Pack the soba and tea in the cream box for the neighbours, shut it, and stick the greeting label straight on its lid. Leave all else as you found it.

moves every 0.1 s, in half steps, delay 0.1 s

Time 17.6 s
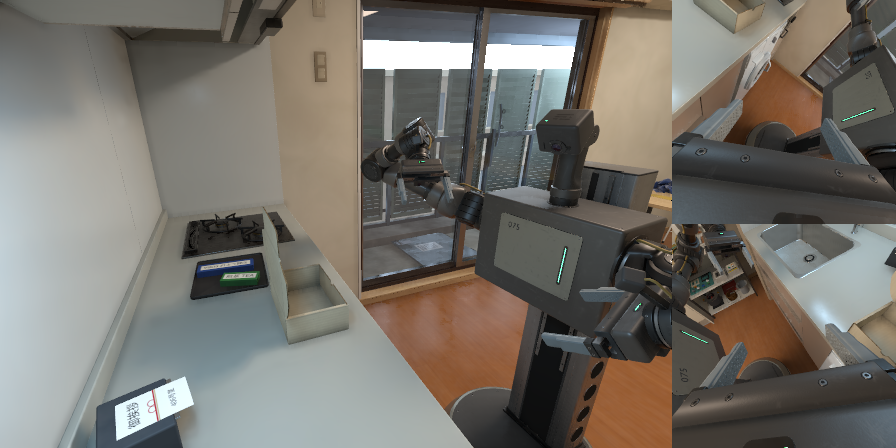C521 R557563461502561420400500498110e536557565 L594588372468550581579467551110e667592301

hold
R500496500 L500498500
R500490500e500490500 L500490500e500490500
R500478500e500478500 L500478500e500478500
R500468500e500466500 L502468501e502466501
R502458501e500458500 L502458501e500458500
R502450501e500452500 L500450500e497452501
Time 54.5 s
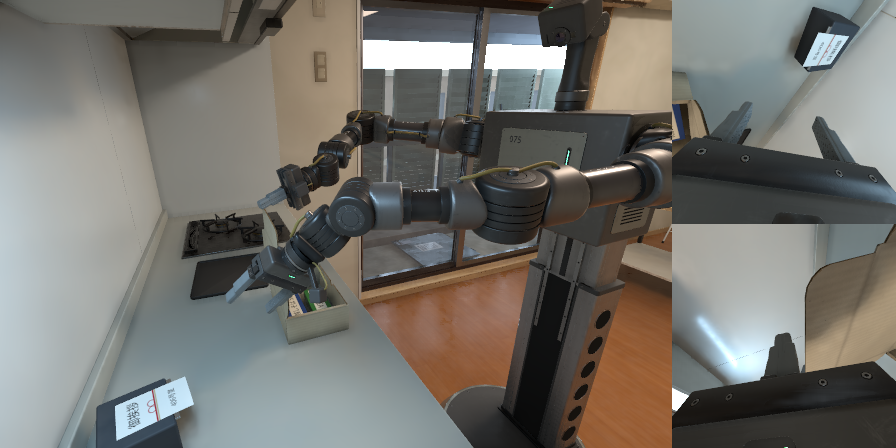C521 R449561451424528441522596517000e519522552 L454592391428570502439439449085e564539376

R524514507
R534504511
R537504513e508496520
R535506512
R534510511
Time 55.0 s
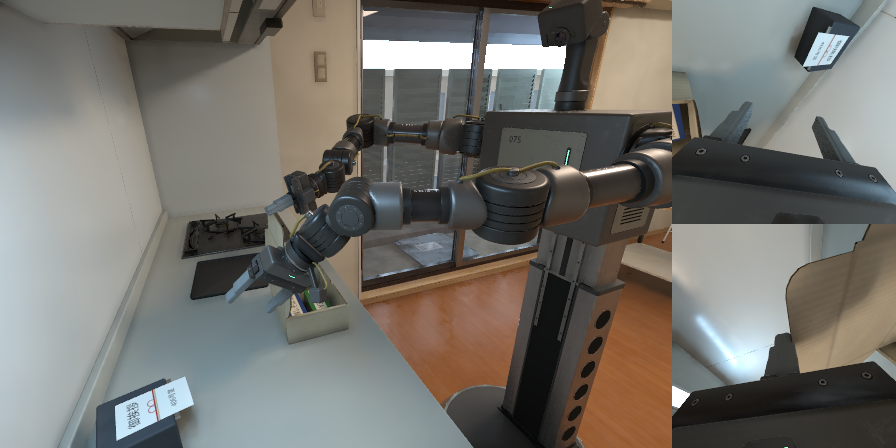C521 R454564453424527441522596516000e520524555 L454592392428570502439439449085e564539376

R532516510
R530522509
R526532508
R518542505
R510552502
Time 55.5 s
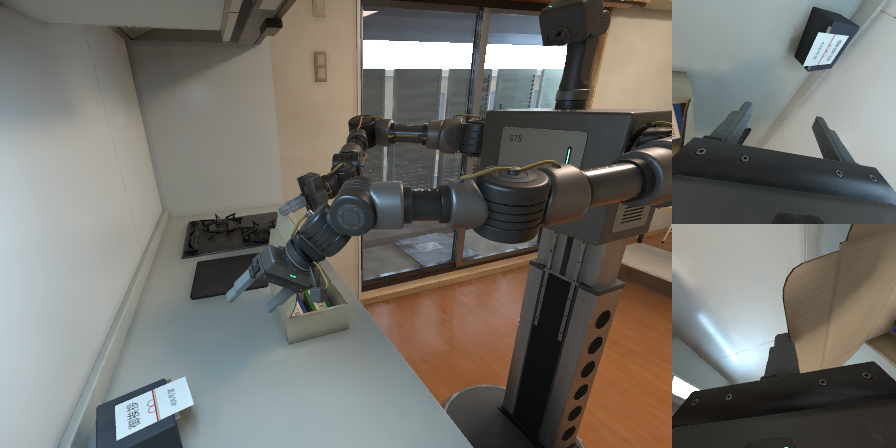C521 R462566456423525441521597515000e522527559 L454592392428569502439439449085e564539376

R503562499
R499568497
R499556497e495522489
R507546500
R507540500
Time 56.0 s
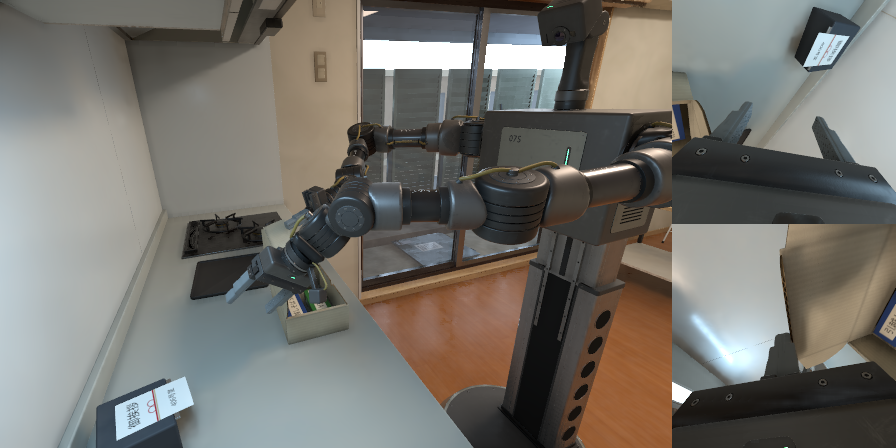C521 R464577456424527441522596516000e522533559 L454593392428570502439439449085e564539376

R499542497
R489542492
R482542490
R478534490
R483526493
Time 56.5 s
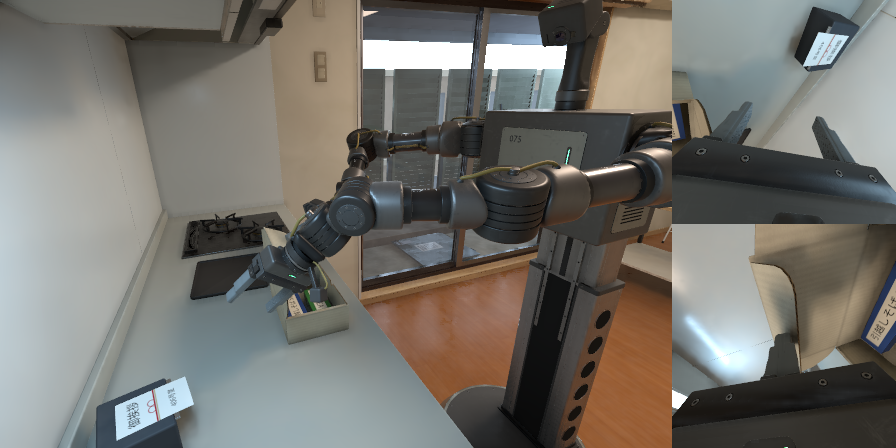C521 R464586456424527441521596516000e521539556 L454592392428570502439439449085e564539376

R510512510
R543502530e513496531
R563494546e526496554
R568488557501500498500e531496563
R553486574500504490500e539482573
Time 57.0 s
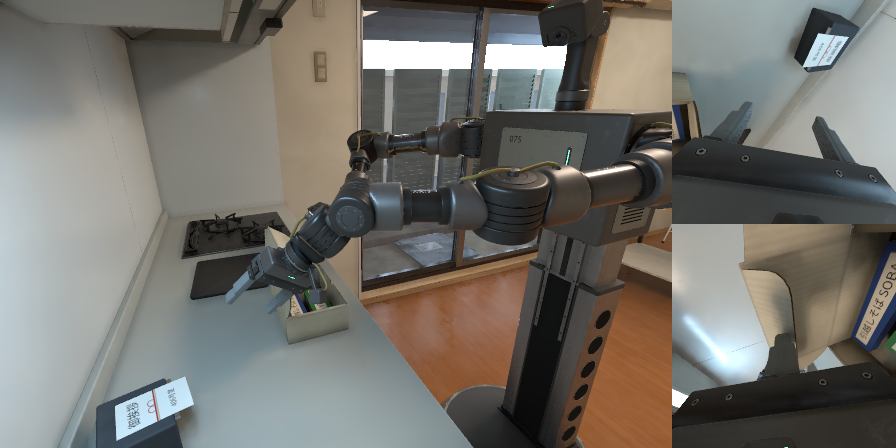C521 R469588460424527441522596516000e523540560 L454592391428570502439439449085e564539376

R531480585495506482510
R502482582493508478508
R481486570493506478528
R474492548497506483500
R478496531498504489540
